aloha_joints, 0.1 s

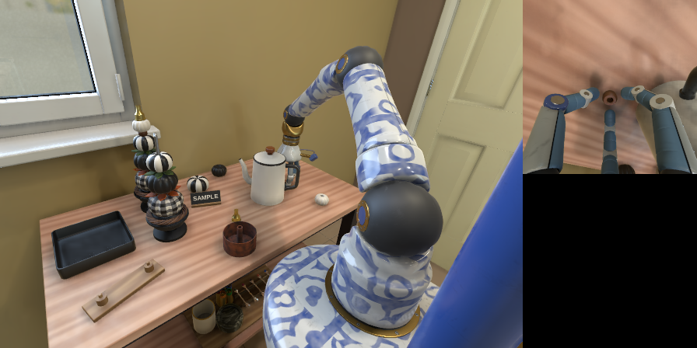R joints 41 53 20 78 -17 53 -107, 550 -258 782, 0 4 -100, 1 100 4, 37, tips 0 -26 146, 23 13 146, -23 13 147. Torso joints 468. Base. Camera -50 359 1258, 68 -56 -47, -62 -78 4
[0.712, 0.922, 0.343, 1.369, -0.293, 0.919, -1.876, 0.26, 0.000, -0.026, 0.146, 0.023, 0.013, 0.146, -0.023, 0.013, 0.147, 0.468, 0.000, 0.000, 0.000]

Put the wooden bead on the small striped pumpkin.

[0.709, 0.935, 0.339, 1.367, -0.297, 0.904, -1.873, 0.19, 0.000, -0.024, 0.145, 0.019, 0.011, 0.144, -0.018, 0.011, 0.145, 0.468, 0.000, 0.000, 0.000]
